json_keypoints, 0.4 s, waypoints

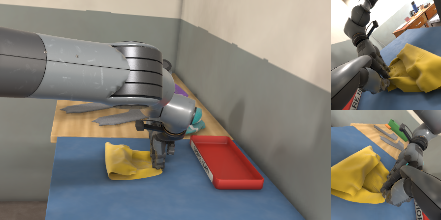R 596 168 17, 0 2 -100, 25 97 2, 0, tips 17 47 120, 24 53 125, 6 50 123, -14 43 56. L 612 238 23, -7 -28 -96, 17 94 -29, 0, tips 17 -48 121, 25 -60 127, 6 -39 118, -14 -43 57. Camera 183 -753 494, 39 87 -30, 92 -38 10
{"right": {"points": [595.1, 165.4, 136.5, 593.2, 158.6, 16.3, 598.1, 178.0, 16.8], "thumb": [17.4, 46.8, 119.9], "index": [24.0, 53.2, 125.0], "middle": [5.6, 49.8, 122.6], "ring": [-13.5, 42.6, 56.3]}, "left": {"points": [620.2, 271.5, 138.2, 614.0, 247.5, 20.4, 610.6, 228.6, 26.1], "thumb": [17.4, -48.3, 121.1], "index": [24.6, -59.9, 126.8], "middle": [5.6, -39.2, 118.3], "ring": [-13.5, -42.7, 56.6]}}

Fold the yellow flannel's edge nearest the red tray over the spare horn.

{"right": {"points": [577.4, 173.3, 166.4, 575.4, 165.4, 46.3, 580.4, 184.9, 46.6], "thumb": [21.4, 69.5, 107.8], "index": [22.0, 34.2, 116.0], "middle": [5.6, 38.2, 115.5], "ring": [-13.3, 41.8, 57.0]}, "left": {"points": [601.4, 278.4, 163.7, 595.2, 254.3, 45.9, 591.8, 235.4, 51.6], "thumb": [21.5, -74.2, 106.2], "index": [22.6, -34.4, 116.3], "middle": [5.6, -35.9, 116.4], "ring": [-13.7, -42.6, 56.7]}}
